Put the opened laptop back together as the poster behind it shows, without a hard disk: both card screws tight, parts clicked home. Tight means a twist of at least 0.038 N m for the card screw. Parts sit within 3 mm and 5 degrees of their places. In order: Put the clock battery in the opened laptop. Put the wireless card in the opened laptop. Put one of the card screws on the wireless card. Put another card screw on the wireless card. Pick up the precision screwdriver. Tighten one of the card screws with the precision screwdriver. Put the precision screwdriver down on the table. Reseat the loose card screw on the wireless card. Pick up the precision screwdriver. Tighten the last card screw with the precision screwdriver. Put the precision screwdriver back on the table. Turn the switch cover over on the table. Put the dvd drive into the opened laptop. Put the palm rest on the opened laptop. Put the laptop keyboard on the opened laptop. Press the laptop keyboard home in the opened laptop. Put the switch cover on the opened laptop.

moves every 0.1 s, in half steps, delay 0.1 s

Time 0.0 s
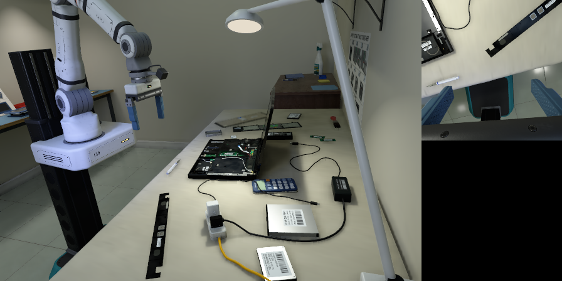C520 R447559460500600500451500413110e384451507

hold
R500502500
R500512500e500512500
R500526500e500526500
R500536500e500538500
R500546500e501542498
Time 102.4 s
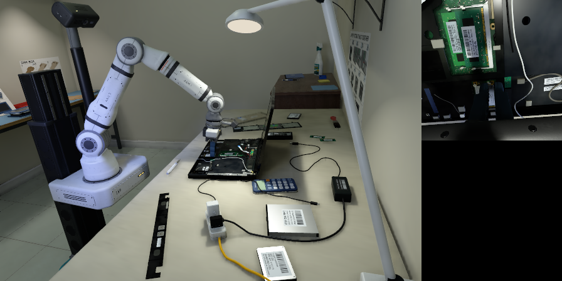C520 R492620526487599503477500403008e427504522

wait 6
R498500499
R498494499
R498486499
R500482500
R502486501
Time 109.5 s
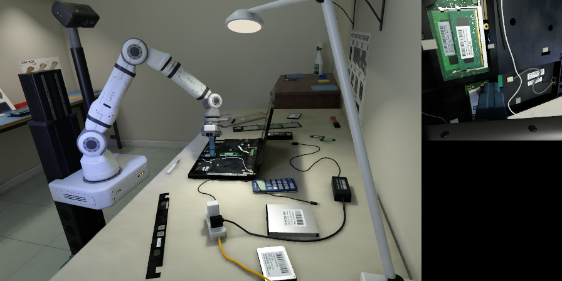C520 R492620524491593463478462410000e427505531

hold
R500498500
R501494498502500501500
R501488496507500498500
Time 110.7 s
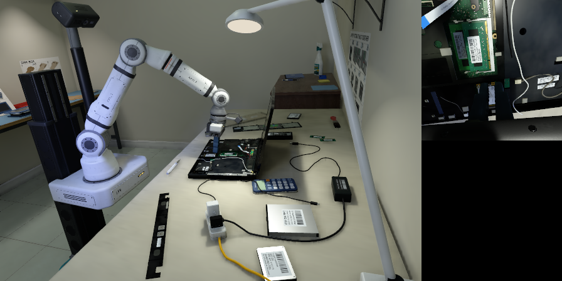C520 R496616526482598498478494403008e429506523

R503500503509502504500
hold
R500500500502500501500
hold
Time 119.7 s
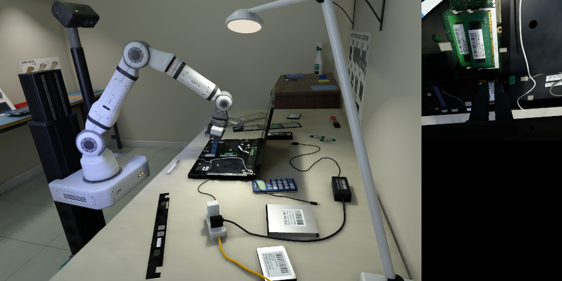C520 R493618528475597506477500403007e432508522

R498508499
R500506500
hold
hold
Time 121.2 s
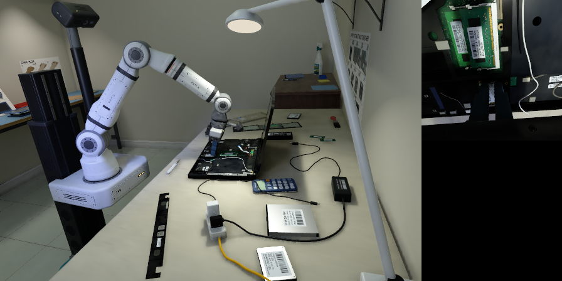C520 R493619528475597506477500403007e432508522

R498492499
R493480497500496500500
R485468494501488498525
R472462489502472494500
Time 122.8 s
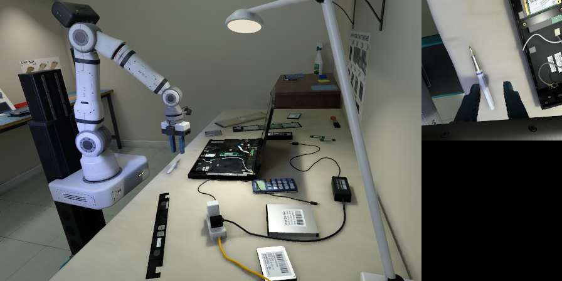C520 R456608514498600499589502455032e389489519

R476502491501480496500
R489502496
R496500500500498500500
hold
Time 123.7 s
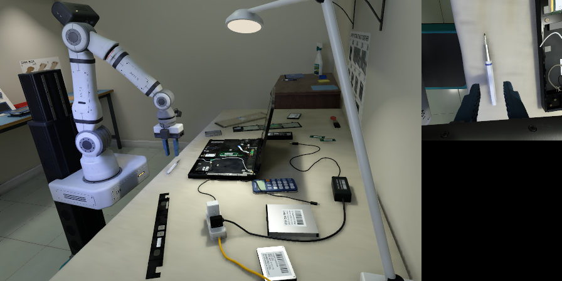C520 R451611513500600500595500467032e384488519

R500548506500496500500
R499546504
R499536502500498500500
R499528502
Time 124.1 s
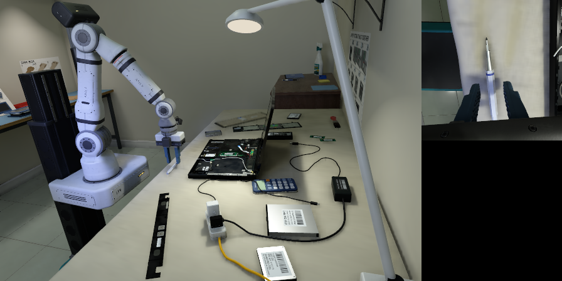C520 R451620514500600500595500470032e392490519

R500518500
R500510500
hold
hold
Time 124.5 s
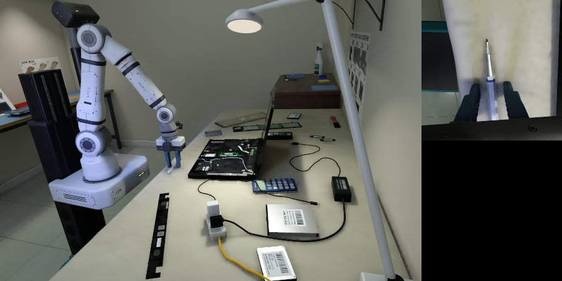C520 R451624515500600500596500471032e396491518

R500500500
R500498500500500500497
hold
hold
R500498500500500500497
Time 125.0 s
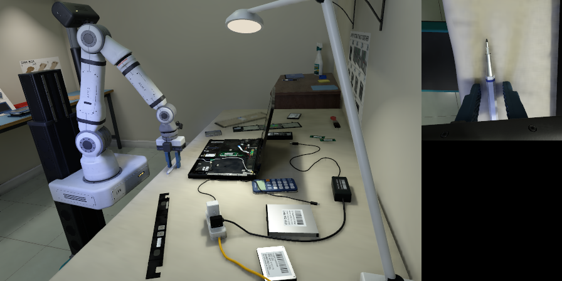C520 R451624515500600500596500471029e396491518

hold
R500500500500500500497
hold
R500500500500500500497
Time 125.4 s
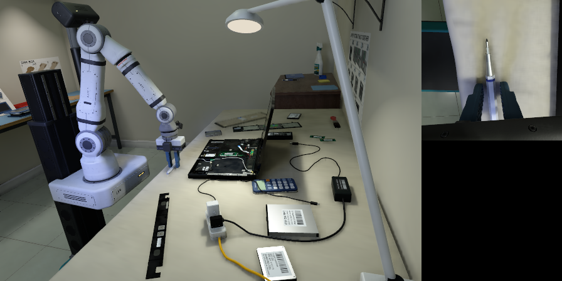C520 R451624515500600500596500471023e396491518

hold
R500500500500500500497
hold
R500500500500500500497
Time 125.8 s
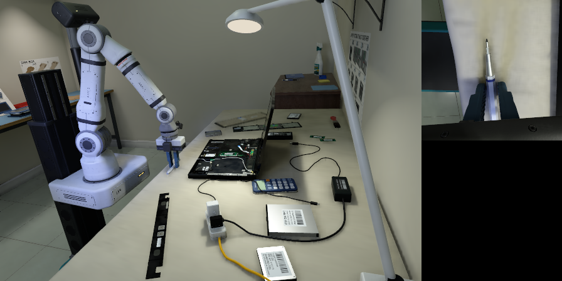C520 R451624515500600500596500471017e396491518

hold
R500498500500500500497
hold
R500500500500500500497
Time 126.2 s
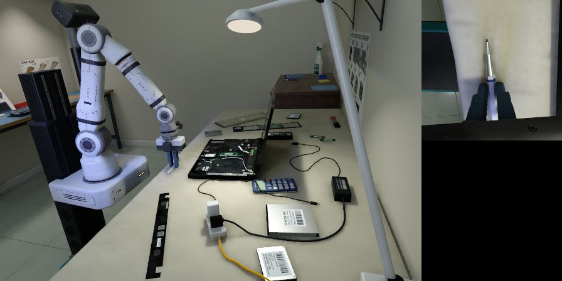C520 R451624515500600500596500471012e396491518

hold
hold
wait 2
R500492500
R500482504500504500500
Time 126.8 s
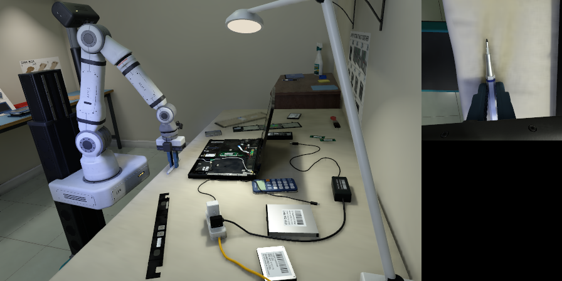C520 R451624515500600500596500471012e396491518

R504468512500512500500
R507458522500524500500
R510456536500540500500
R512462547500554500500
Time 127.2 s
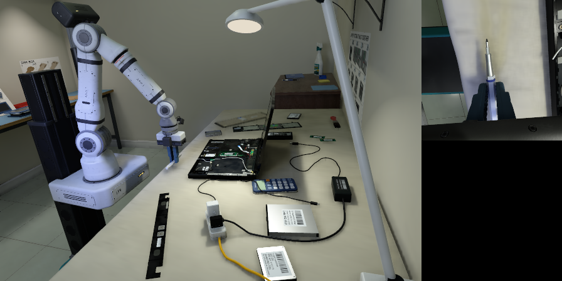C520 R452618517500600500592500462012e391490519

R517472551500562500500
R516480553502566501500
R517486556502568501500
R517490556500568500500
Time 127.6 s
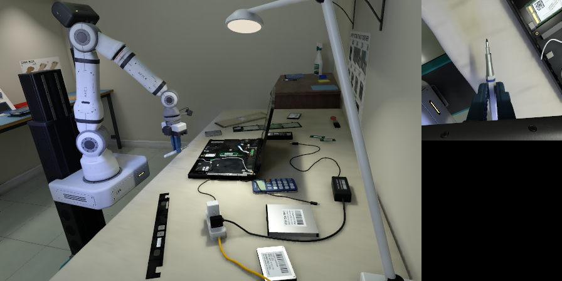C520 R455612528500600500567500426012e388489522

R517494556500570500500
R517498558502572501500
R517502558503570499500
R517506556501570498500
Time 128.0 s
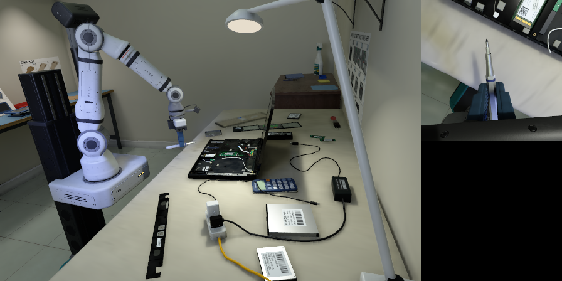C520 R459610540500600500522500402012e391490525

R517510556500568500500
R517516556502566501500
R516524553502564501500
R515530551500560500500
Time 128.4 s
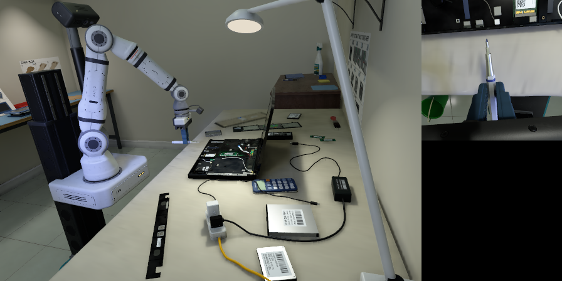C520 R463612552500600500472499404012e398492529

R513536545500548500500
R510538536503534499500
R505534521503520499500
R503526510500508500500
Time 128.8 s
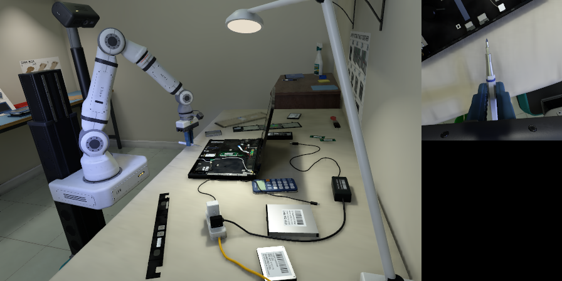C520 R466621562500600500438500421012e407496536

R501518503500502500500
R500510500
hold
R500500500
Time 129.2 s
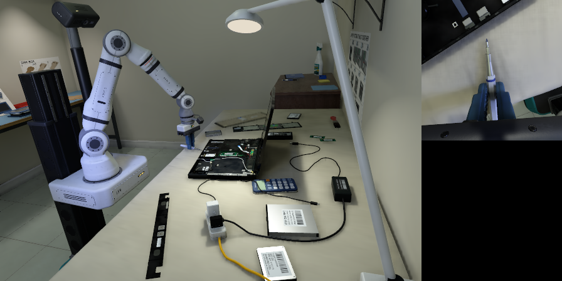C520 R466624563500600500437500423012e409497537

hold
hold
R500500500500500500515
hold
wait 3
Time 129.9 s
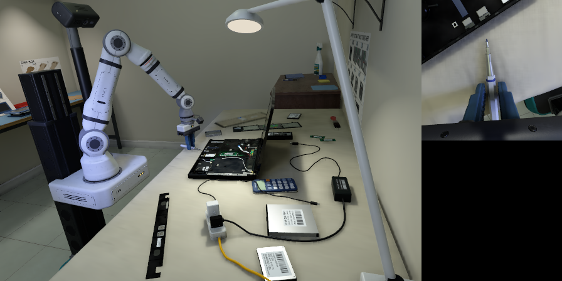C520 R466624563500600500437500422022e409497537

R500500500
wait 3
R500498500
R500494500
R500486500497498501500
R496478499493490506500
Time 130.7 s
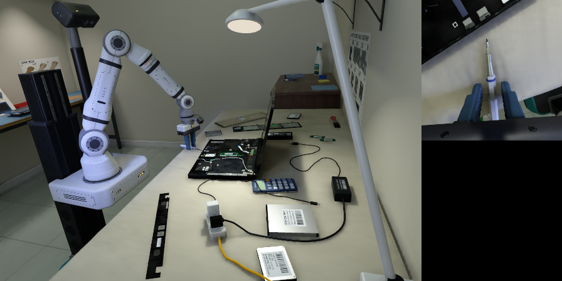C520 R466623563500600500437500422027e409496537

R494474498485480511500
R493478495476470519500
R491484495469460525500
R492490493465456530500
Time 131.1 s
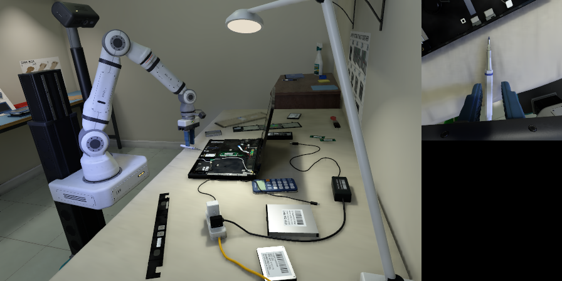C520 R465619562493599489449487415027e409497539

R492490493463454531500
R495492492461452530500
R495492492461452530500
R497492492463452531500
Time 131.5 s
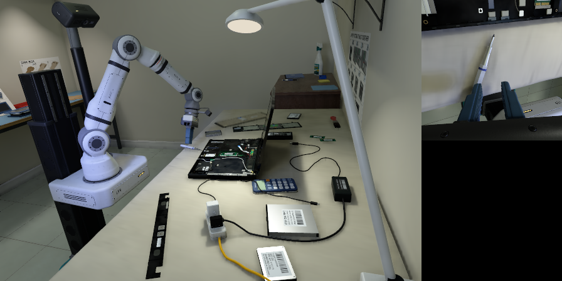C520 R463617560480589459485456412027e416503548

R497492492463450531500
R498492493460448532500
R500492494458448531500
R502492494458448531500
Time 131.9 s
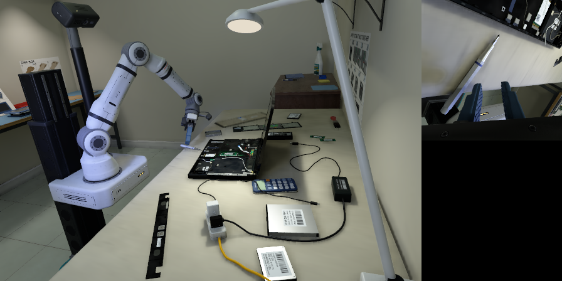C520 R463615559483568429529434430027e421510559

R501490496458448533500
R503492497458448533500
R504494500459448534500
R504494500460448532500
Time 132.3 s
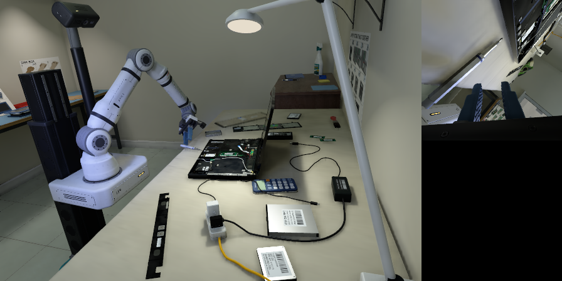C520 R464613558502541409566431471027e422517570

R506496502461448530500
R507498505461450530500
R507500505460450532500
R506502507460450532500
